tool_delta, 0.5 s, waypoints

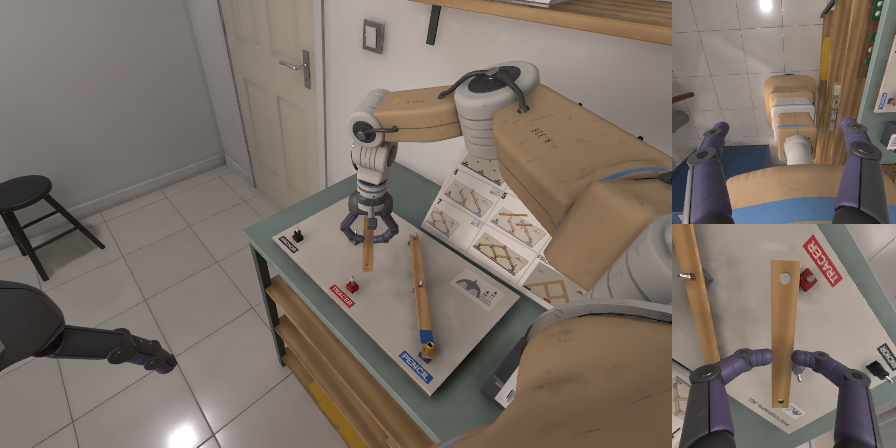R 73 545 536, 1 100 0, -100 1 9, 18, tips 0 -19 130, 0 15 131. L -210 286 87, 0 100 -1, 76 0 65, 126, tips 0 75 146, 0 -74 147. Base. Head -40 42. Camera 636, 0 67 74, 100 0 0

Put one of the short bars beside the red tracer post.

R499502510499498500485t500504498i500492495 L499500500500500500500 B500500500 E500500
